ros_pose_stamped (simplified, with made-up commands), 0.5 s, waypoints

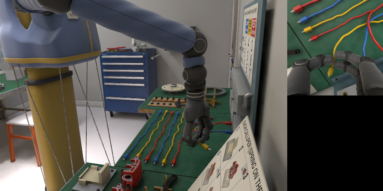R 874 -289 74, 3 7 -100, 34 94 8, 0, tips 0 -14 159, 15 8 161, -15 7 160. Base. Camera 1048 -1068 499, -42 86 -29, 90 43 -5
pose: {position: {x: 0.8739, y: -0.2892, z: 0.0744}, orientation: {x: 0.175, y: 0.984, z: 0.037, w: 0.010}}
gripper: {position: 0.0000}
thumb: {thumb_x: 0.0000, thumb_y: -0.0135, thumb_z: 0.1588}
index: {index_x: 0.0152, index_y: 0.0075, index_z: 0.1606}
middle: {middle_x: -0.0152, middle_y: 0.0074, middle_z: 0.1605}
base: {forward: 0.0000, left: 0.0000, turn_left: 0.000}

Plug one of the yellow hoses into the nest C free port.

pose: {position: {x: 0.8998, y: -0.2647, z: 0.0927}, orientation: {x: -0.136, y: 0.988, z: 0.066, w: 0.033}}
thumb: {thumb_x: 0.0000, thumb_y: -0.0088, thumb_z: 0.1562}
index: {index_x: 0.0152, index_y: 0.0032, index_z: 0.1581}
middle: {middle_x: -0.0152, middle_y: 0.0033, middle_z: 0.1580}
base: {forward: 0.0002, left: 0.0001, turn_left: 0.000}
